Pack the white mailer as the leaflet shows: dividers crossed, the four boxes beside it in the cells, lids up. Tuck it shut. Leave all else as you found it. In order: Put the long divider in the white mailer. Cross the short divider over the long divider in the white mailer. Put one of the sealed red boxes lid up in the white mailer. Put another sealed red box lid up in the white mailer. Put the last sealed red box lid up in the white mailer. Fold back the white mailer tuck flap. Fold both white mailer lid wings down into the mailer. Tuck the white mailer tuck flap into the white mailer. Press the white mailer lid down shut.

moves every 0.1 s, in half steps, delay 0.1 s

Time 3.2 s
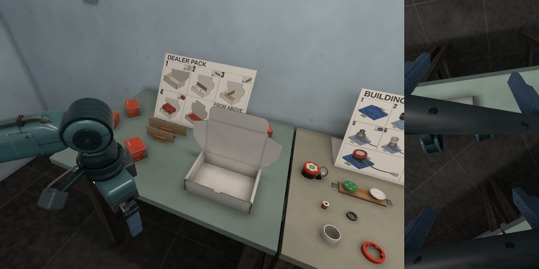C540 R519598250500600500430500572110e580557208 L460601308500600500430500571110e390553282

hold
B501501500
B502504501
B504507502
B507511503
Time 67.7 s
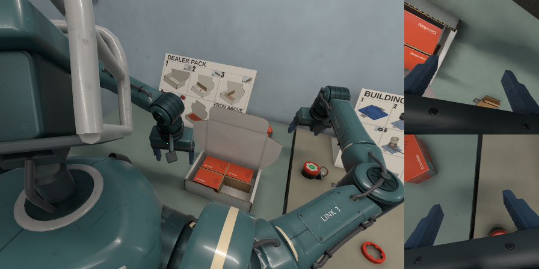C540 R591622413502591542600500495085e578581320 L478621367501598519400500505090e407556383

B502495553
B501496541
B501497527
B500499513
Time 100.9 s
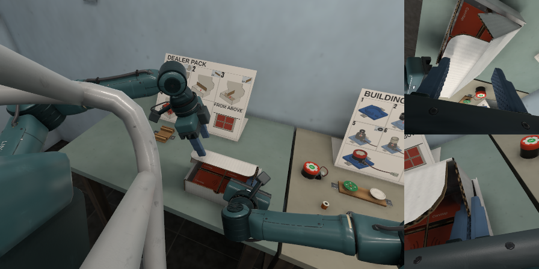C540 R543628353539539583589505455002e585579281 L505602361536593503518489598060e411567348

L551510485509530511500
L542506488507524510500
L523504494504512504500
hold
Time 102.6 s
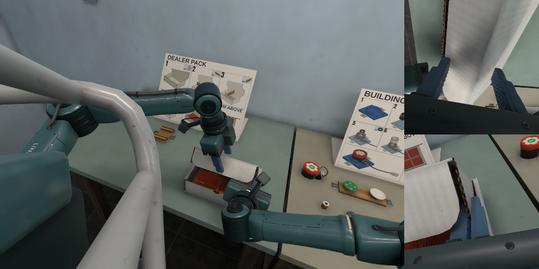C540 R543628353539539583589505455002e585579281 L519614358528596502538487591060e429570349

hold
hold
L502502504501500499478
hold
hold
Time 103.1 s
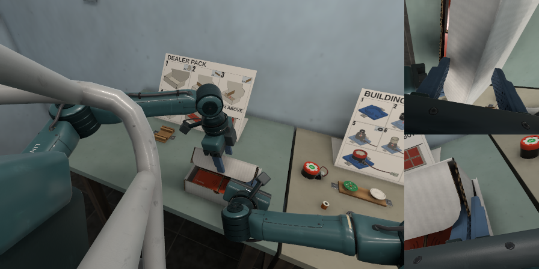C540 R543628353539539583589505455002e585579281 L519615359528596502538487591057e430571349

hold
hold
hold
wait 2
R500500500499500501512
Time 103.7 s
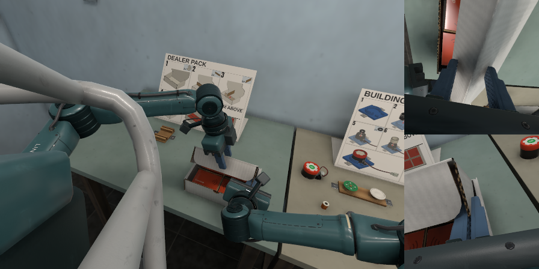C540 R543628353540538583589505455002e585579281 L520615360529596503538485591039e430571349

hold
hold
L500502497
R494498489496500502500
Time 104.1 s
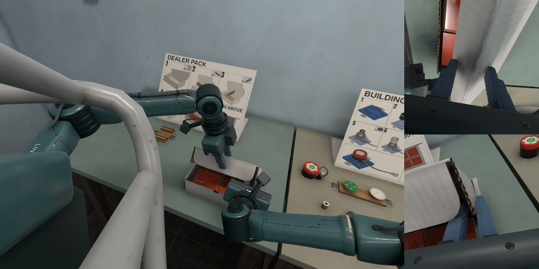C540 R543628353539539583589505455014e585579281 L520615360529596503538485591039e430571349

R484498468489500503500
R483494448483496506500
R494488439480488506500
R517482442480480503500 L500506497504500498500
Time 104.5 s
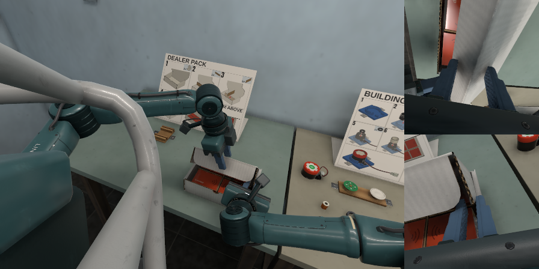C540 R540628347537546581590504456014e586577279 L520615359529596503538486591039e430571349

R537476450482472502500e557464391 L497514489510500496500
R547472457484468502500 L495522485517500491500e476498502
R551470458484466502500 L495526482524500490500e472492501
R547472459486468500500 L494530483528500488500
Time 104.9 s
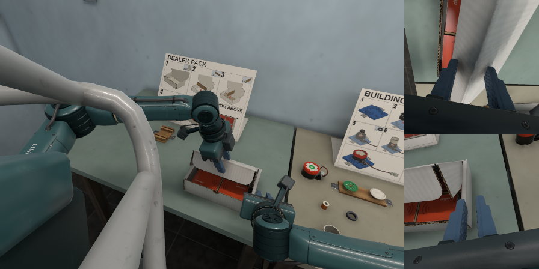C540 R547623336521557579597501474014e598571257 L519617357532594510537477590039e427571349

R539476468489474500500 L494532483528500488500
R525484480492482500500 L494532486528500488500
R511494491 L495532487528502488500
L497528489524502490500
